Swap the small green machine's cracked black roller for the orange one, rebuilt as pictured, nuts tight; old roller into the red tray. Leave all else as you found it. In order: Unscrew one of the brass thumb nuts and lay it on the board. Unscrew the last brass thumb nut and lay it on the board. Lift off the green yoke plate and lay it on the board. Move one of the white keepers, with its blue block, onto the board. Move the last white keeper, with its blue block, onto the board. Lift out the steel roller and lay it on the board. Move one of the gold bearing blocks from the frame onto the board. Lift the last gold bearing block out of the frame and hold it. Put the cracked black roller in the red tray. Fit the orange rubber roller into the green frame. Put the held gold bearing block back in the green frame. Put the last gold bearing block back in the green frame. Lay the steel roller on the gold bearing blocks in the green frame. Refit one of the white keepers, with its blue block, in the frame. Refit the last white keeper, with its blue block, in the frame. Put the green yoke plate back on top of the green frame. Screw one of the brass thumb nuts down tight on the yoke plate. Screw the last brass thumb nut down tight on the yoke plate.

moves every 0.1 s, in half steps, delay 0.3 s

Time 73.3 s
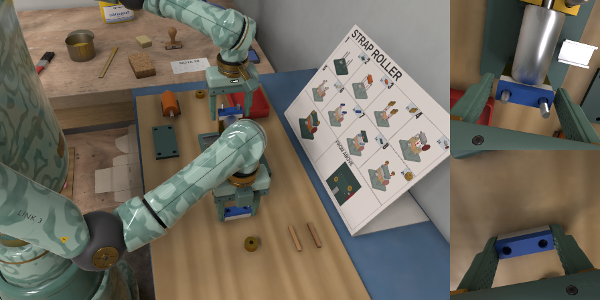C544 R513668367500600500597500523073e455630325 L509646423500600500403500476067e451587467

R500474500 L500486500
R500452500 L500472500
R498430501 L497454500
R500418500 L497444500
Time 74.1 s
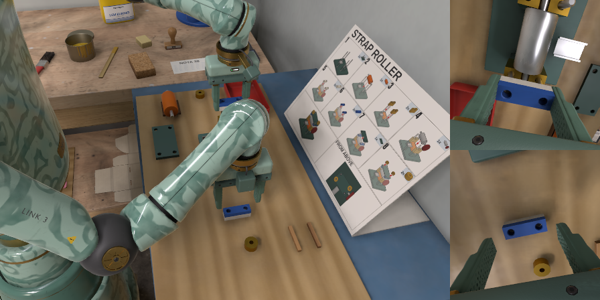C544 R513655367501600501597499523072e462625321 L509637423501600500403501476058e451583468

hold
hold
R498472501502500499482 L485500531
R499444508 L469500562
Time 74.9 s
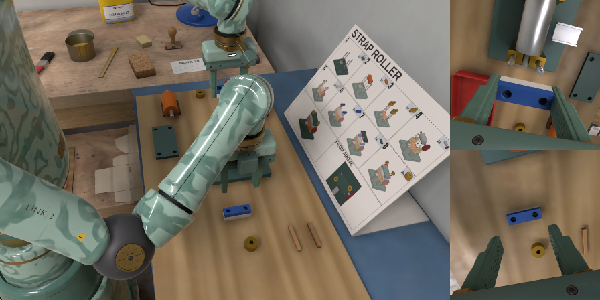C544 R513642368501600501597499523054e469618317 L506632429501600500403501476058e449580475

R497484594500500500500 L459554587
R498490596e493476592 L466572572
R497496594e485478592 L476590549
R498498588e479478590 L485602531
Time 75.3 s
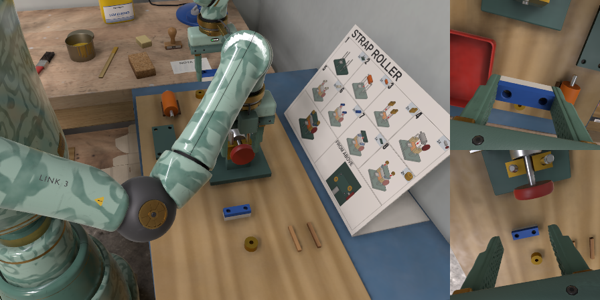C544 R513633383500600501597500523054e476608328 L496636450500600499403500476058e436582491

R499500570 L492598513
R498500548 L497584502
R498500524 L499560498
L500536497
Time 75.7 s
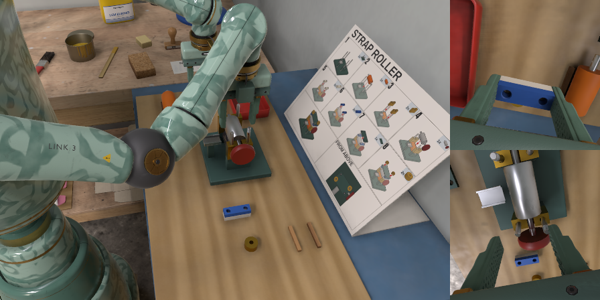C544 R512631403500600500597500523054e473602348 L491655462499600499403499476058e427592495

R500500500 L500516497
hold
hold
hold
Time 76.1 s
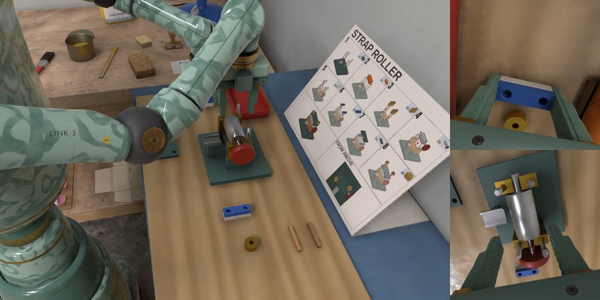C544 R512631410501600500597499523054e471600355 L490669462500600499403499476058e426598492

hold
hold
R502500499
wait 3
R500522500
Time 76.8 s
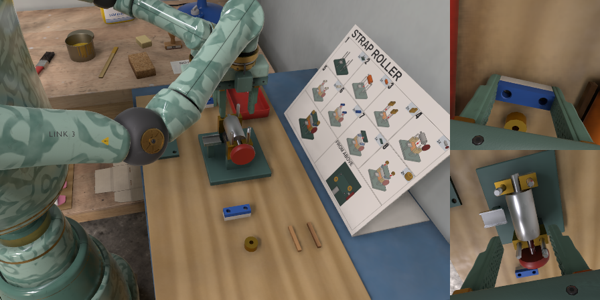C544 R512631410501600500597499523054e470601355 L490669462500600499403500476058e426598492

R500546500
R500562500
R500566500
R500556500
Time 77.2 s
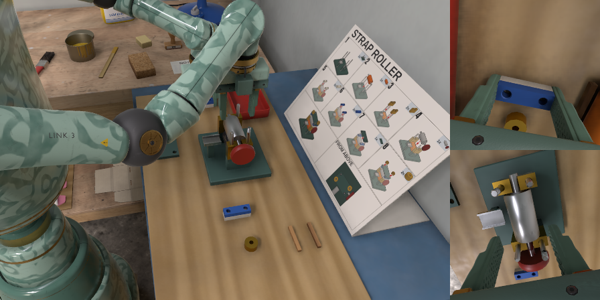C544 R512635410501600500597499523054e470601355 L490669462500600499403500476058e426598492

R500540500499500498500
R500520500
hold
hold
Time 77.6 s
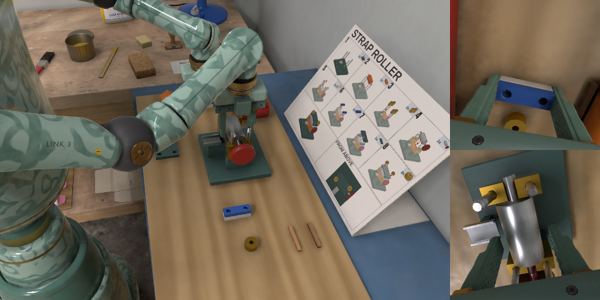C544 R512647410500600500597500523054e464607357 L490669462500600499403500476058e426598492

R500500500500500500474 L499502498498500501515
hold
R500498500 L502500499500500500500
hold
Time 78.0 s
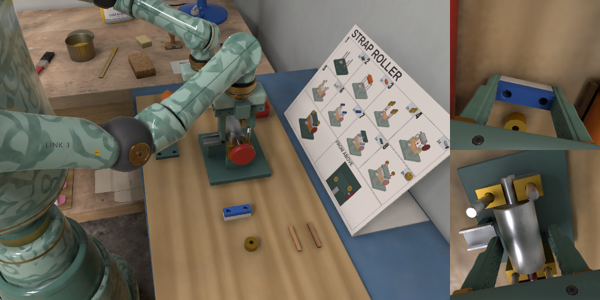C544 R512649410501600500597499523049e463608358 L490669462500600499403500476060e426598492

R499494498 L499496498
R500478500 L499476498
R500456500e520484490 L500450500
R498428501e531470488 L500428500
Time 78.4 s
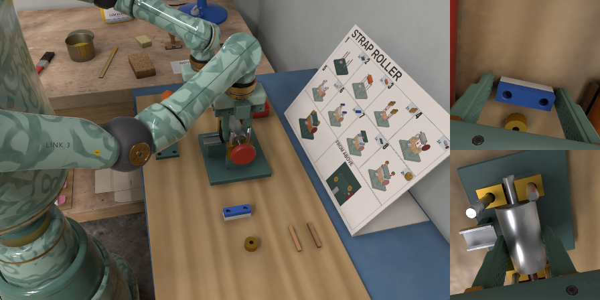C544 R512649410501600500597499523039e463608358 L490669462500600499403500476073e426599492

R497412500e533462488 L497420500
R500416500e530458493 L497428500
R500436500e524464495 L498450501
R500464500e515478497 L500474500
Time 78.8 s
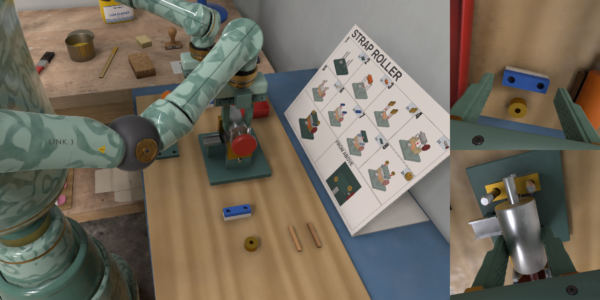C544 R512639410501600500597499523039e466606356 L491658462500600499403500476073e426594494

R498484501e506490498 L499490498
Re502496499
hold
hold
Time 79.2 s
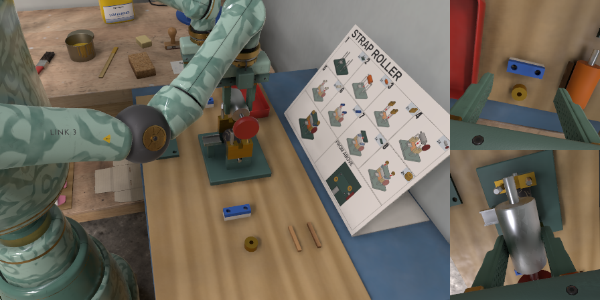C544 R512629410501600500597499523039e471599355 L491649462500600499403500476073e426589496

hold
hold
R497492500
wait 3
R516494471497500500500 L499472498
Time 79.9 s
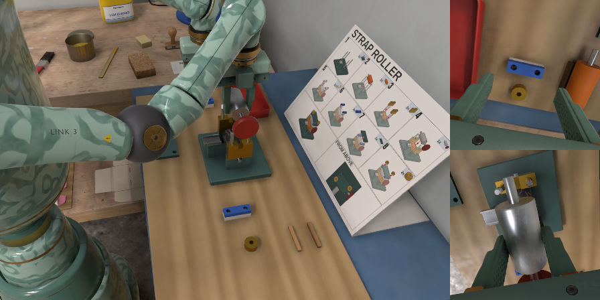C544 R512629410501600500597499523039e471599355 L491649462500600499403500476073e427589496

R534494441 L501444492
R548494416497502500500 L512434469
R553496407497502500500 L523440444
R557496404496500498500 L533454426
R558498406496500498500e522492439 L536470417
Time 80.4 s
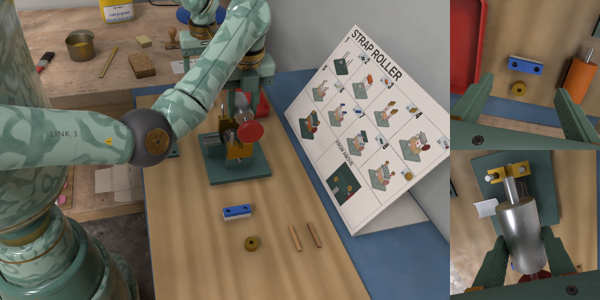C544 R516629405501600499597499523039e473599351 L491644462500600499403500476073e427586497

R556502407496500498500e518492447 L536484414
R555508406494500499500e511494455 L538490413
R555516408e504500468 L536494414
R554526411496502498500e498508484 L534498418
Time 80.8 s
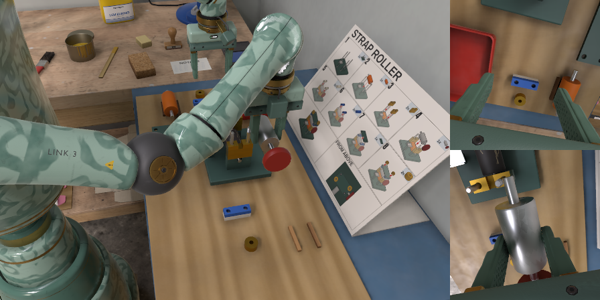C544 R528630385501600497597499522039e478599338 L498634447500600499403499476073e438581489

R549542417496502498500e493514498 L527498436
R543558427493500498500e490512510 L518498457502500499500
R532576445e491512514 L509498479
R520586463e491510514
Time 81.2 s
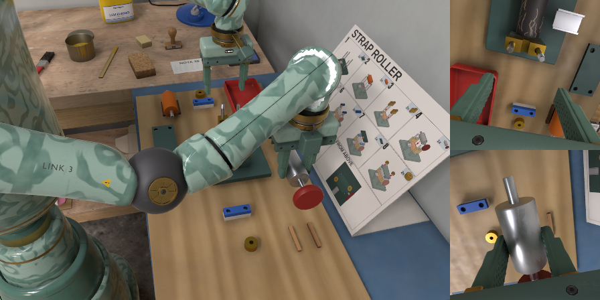C544 R540634365501600495598500522039e480600331 L506633429499600499403499476073e449580474

R509586481496502498500e491508521
R502574493
R498552501496500498500
R498528504
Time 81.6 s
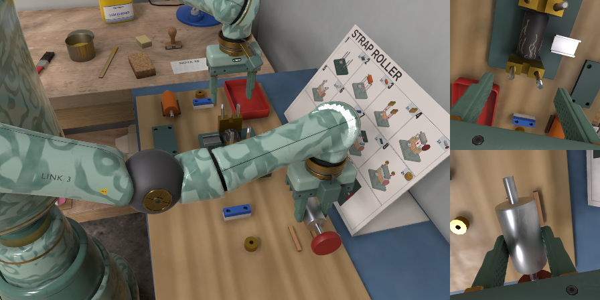C544 R548651352502600493597500522039e478602333 L509633423499600500403499476073e452579468

R498508504
hold
R498496501
hold
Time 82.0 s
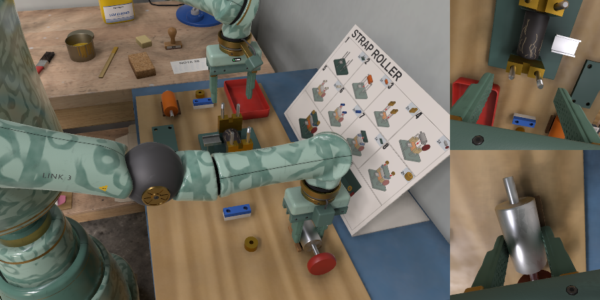C544 R549664351502600491598500522039e478602337 L509633423500600500403500476073e452580468

hold
L497524500
L497552500
L497570500
L498574501
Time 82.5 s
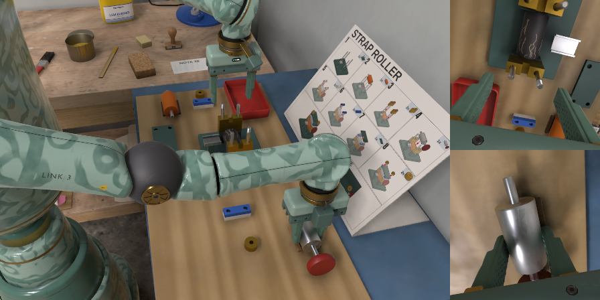C544 R549665352502600491598500522039e477602337 L509633423500600500403500476073e452580468

L498562501
L497542500
L497522500
hold
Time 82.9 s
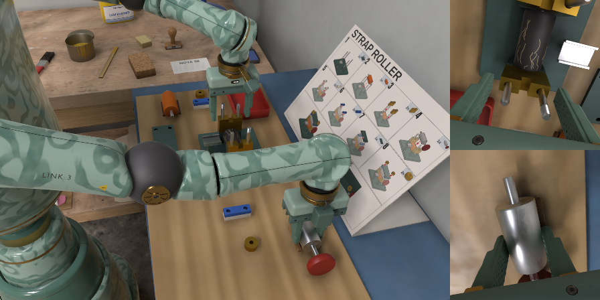C544 R549665352502600491598500522039e478602337 L509648423499600500403499476073e451588466

hold
R498500501500500500515 L500498500499500498473
hold
L498498501
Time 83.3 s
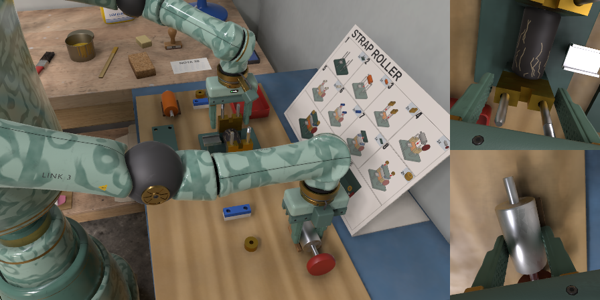C544 R549665352502600491598500522039e478602337 L509653423499600500403499476073e450591465

hold
R499496498 L498496501
R499478498 L498484501
R497458500 L498466501
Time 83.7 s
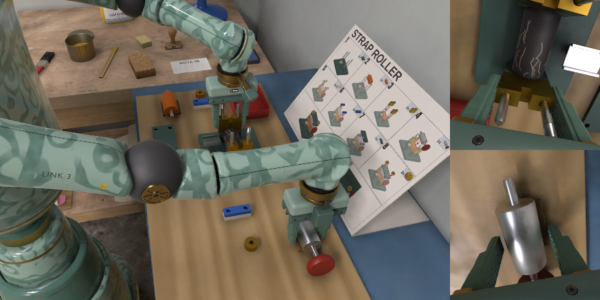C544 R549665352502600491598499522054e478601337 L509653423500600499403500476058e450591466

R497440500 L498444501
R497432500 L498430501
R499440498 L498424501
R498458501 L498424501
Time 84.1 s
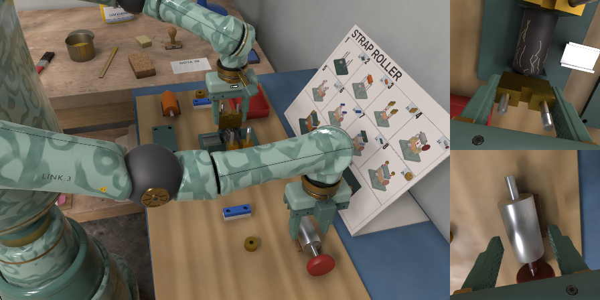C544 R548659352503600491598499522054e477603336 L509648423500600499403500476058e450590467

R498476501 L498436501
L498452501
L500474500
L499490498
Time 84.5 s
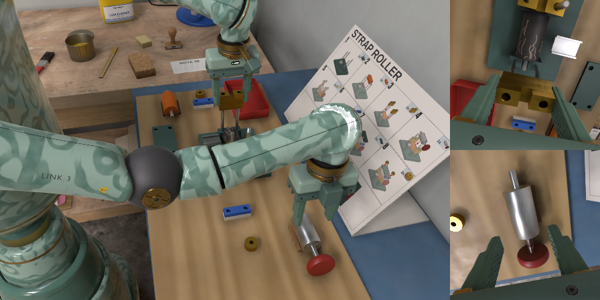C544 R549648352503600491598499522054e478602335 L509633423500600499403500476058e452581469

hold
hold
R497468502500500500518 L485496523
R491440509503500500500 L471496548
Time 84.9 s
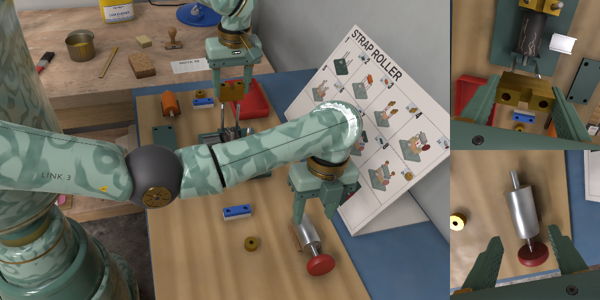C544 R548648352502600491598500522054e478602335 L509629423500600499403500476058e452577469

R475434533e503496488 L460502571
R456442562503498500500e498504494 L453510579
R445458577504498502500e494508505 L453530579500502503500
R441474582505500504500e492510513 L459550569
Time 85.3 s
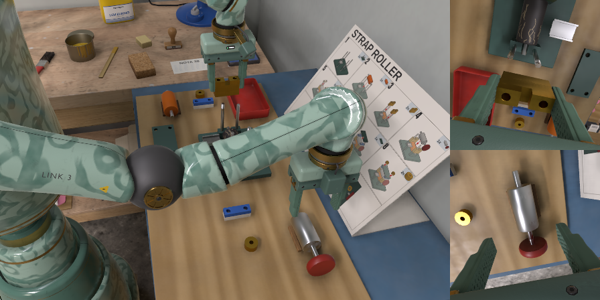C544 R547640353502600492598499522072e479601334 L505629430500600499403500476058e450577474

R439486586504500502500e490510520 L467570554
R438490588504500502500 L477582536
R438492588505500504500 L486590522
R438496588505500504500 L491590511
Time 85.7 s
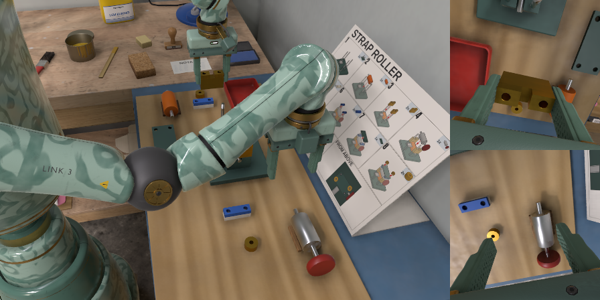C544 R536632369502600495598499522072e478602334 L496637446499600499403499477058e439582488

R439498586506500501500 L497580502
R442500580 L497564500
R454500563504500502500 L499542498
R467498546e492496523 L499524498
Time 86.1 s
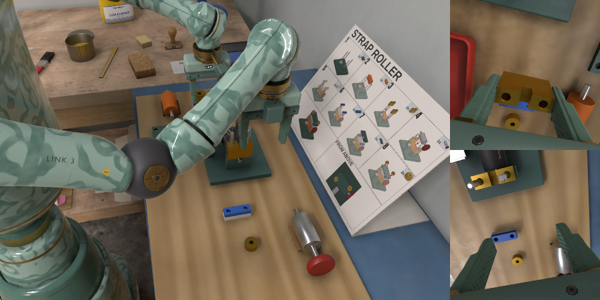C544 R523631388501600497597499522072e475604341 L493657450499600499403499477058e433592489

R482498523 L500508497499498498500
hold
hold
hold
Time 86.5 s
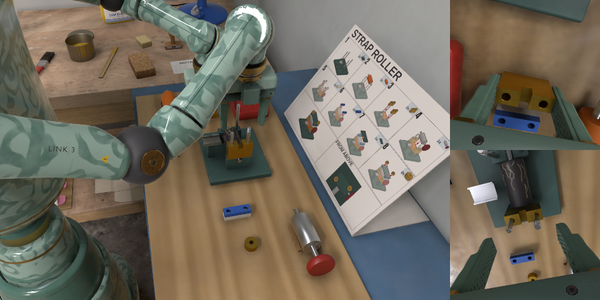C544 R514631400501600499598499522072e471605348 L493665450499600499403499477058e432598487

hold
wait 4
R500526500
R500552500
R499572498
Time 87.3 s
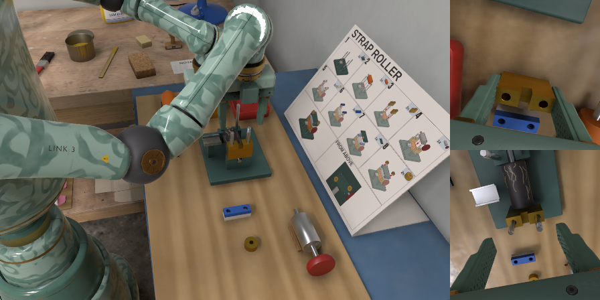C544 R514631400501600500598499522072e471605348 L493665450500600499403500476058e432598487

R499576498
R497564500
R497544500e480518507
R497524500e492510499
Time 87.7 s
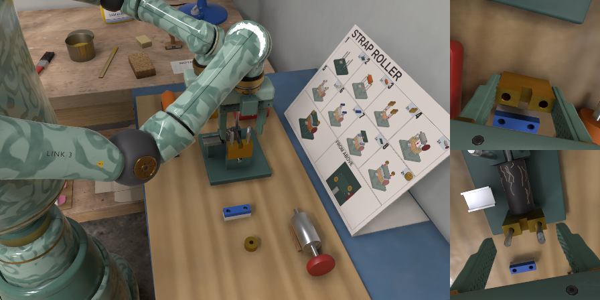C544 R514641400500600500598500522072e466610351 L493665450500600499403500476058e432598487

R500508500
hold
R500498500502500499474 L500502500500500500514
hold
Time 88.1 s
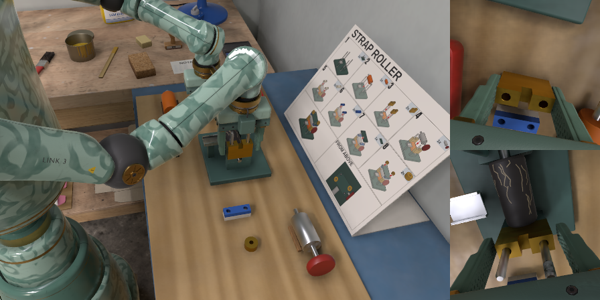C544 R514651400501600500598500522072e461614354 L493665450500600499403500476058e432598487

hold
hold
R499498498 L497494500
R499484498 L497480500
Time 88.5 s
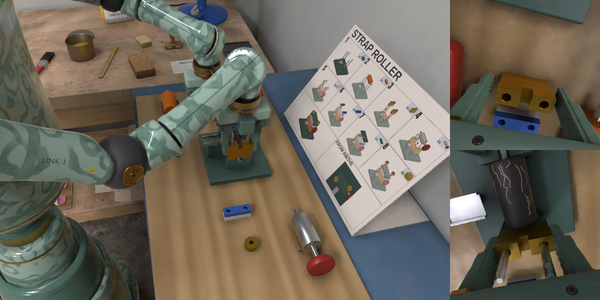C544 R514651400501600500597499522058e461614353 L493666450500600499403499476072e432598487

R500466500 L500460500
R500444500 L500442500
R499430498 L499434498
R499422498 L498444501
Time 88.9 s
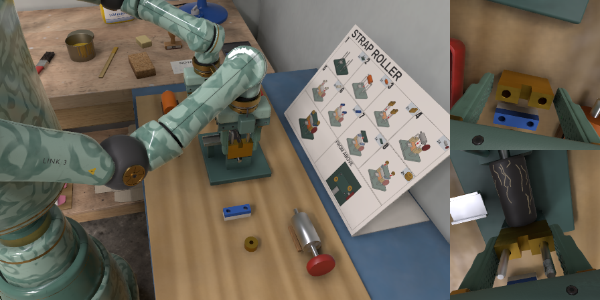C544 R514649400501600500598499522058e461614353 L493663450500600499403499476072e432597487

R500424500 L498460501
R500438500 L499480498
R498454501 L499494498
R497472500
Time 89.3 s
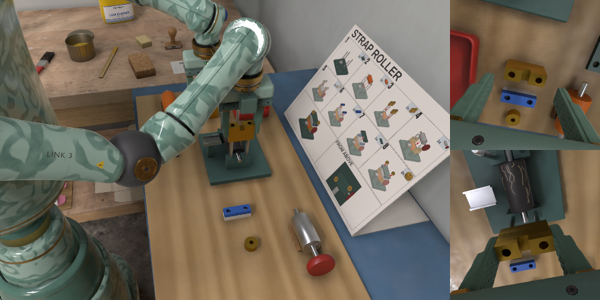C544 R514635400501600500597499522058e467609350 L493651450500600499403500476072e433591490

hold
hold
R500498500
hold
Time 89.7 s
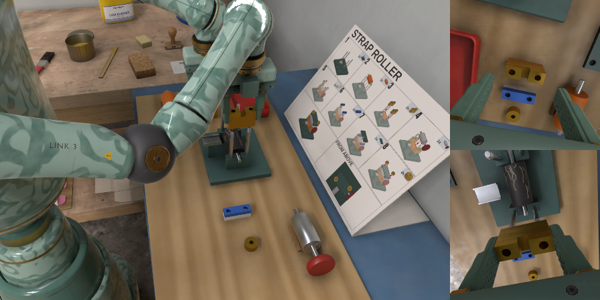C544 R514627400501600500598499522058e474602347 L493649450500600499403499476072e433590490

R501498494 L499492498500500500475
R509496471500498500500 L500466497
R519496444 L505438489
R527496418 L517430458
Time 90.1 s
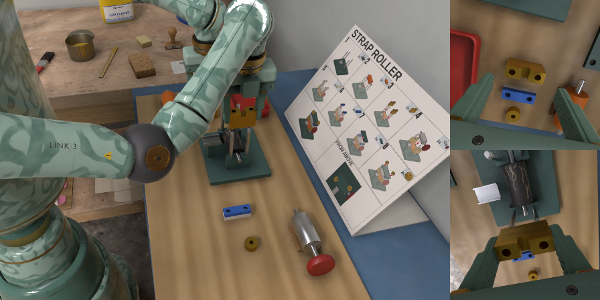C544 R514628400501600500598499522058e474602347 L493649450500600499403499476072e433590490

R531498406 L531438428
R533498402 L543458409e564484429
R532498408 L545476403e562492418
R524496428 L544490401502502499500
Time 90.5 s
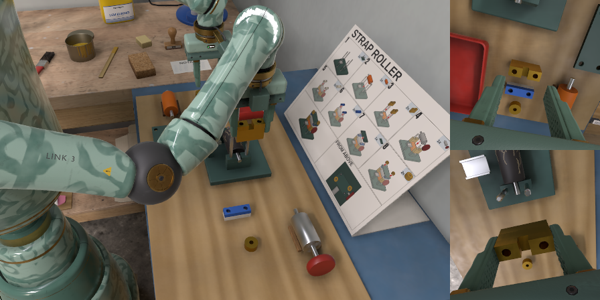C544 R519627387501600500597499523058e477602337 L496637444500600499403500476047e437584489

R515496449 L542494405
R507496473 L535498422
L526500444
L512500472
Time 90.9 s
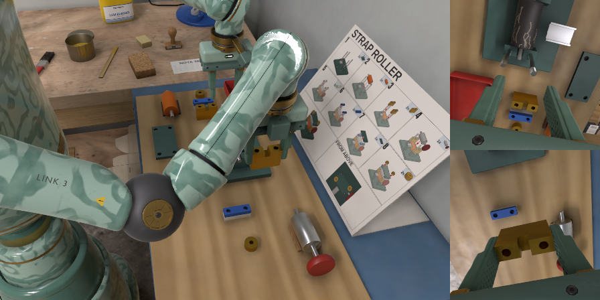C544 R525627370501600500597499523058e479603322 L506633424499600500403499477047e450581473

hold
hold
L500500500
hold
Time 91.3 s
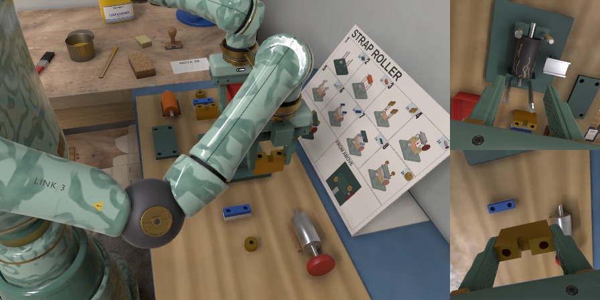C544 R526628368501600500597499523058e479603320 L511633414499600500403499477047e455580460

hold
L498498501
hold
hold
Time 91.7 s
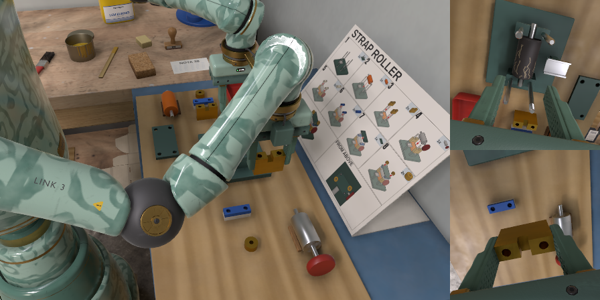C544 R526627368501600500597499523058e479603320 L511633414500600500403500477047e455580460

R498496501 L498498501
hold
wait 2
L503530500497500512500
L506562501495498524500
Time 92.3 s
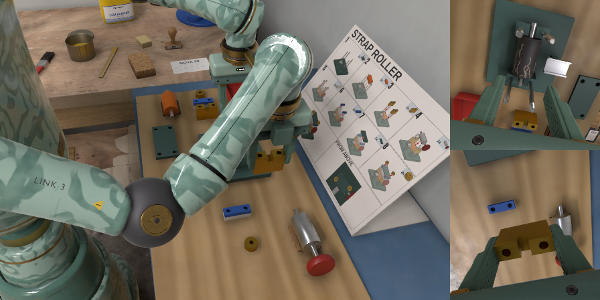C544 R526627368501600500597499523058e479603320 L511633414500600500403500477047e455580460

L507580500496498528500
L504580499495500524500
L496572498496500515500
L492558499
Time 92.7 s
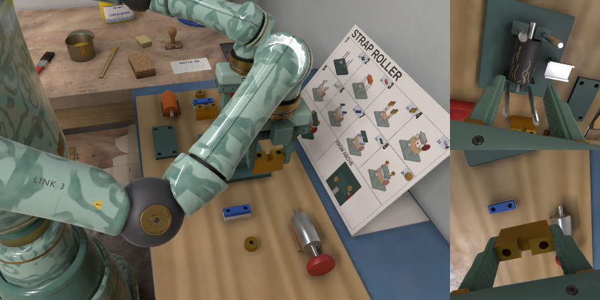C544 R526627368501600500597499523058e479603320 L512641414489599497404488476047e456583455

L492546499
L492540499
L494524499
hold
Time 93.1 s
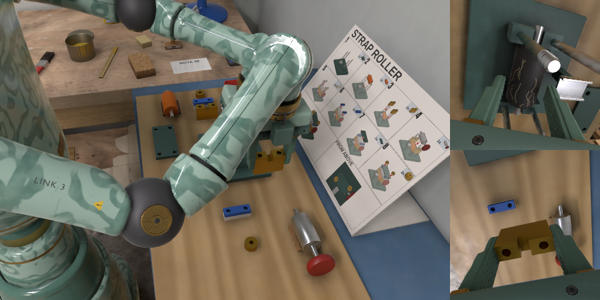C544 R526627368501600500597499523058e479603320 L511655414479598495405478477047e457589443

hold
L497498500500500500481
hold
hold
